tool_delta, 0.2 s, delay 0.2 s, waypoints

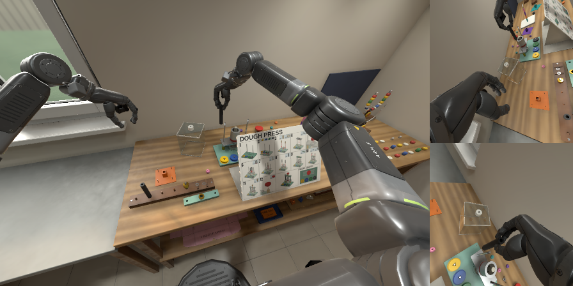R 33 326 605, 0 100 0, -72 0 70, 9, tips 15 34 124, 24 59 126, 6 56 125, -10 43 56, -22 41 51. L -322 302 441, 0 100 0, -64 0 -77, 27, tips 15 -26 125, 24 -68 125, 6 -68 125, -10 -40 66, -21 -39 59. Base. Head -15 42. Camera 635, 0 68 74, 100 0 0

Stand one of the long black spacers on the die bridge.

R472495499500499503491t504515496i497487495m500498499r500500500l500500500 L500501500500500499501t500500500i500500500m501500501r500500500l500500499 B500500500
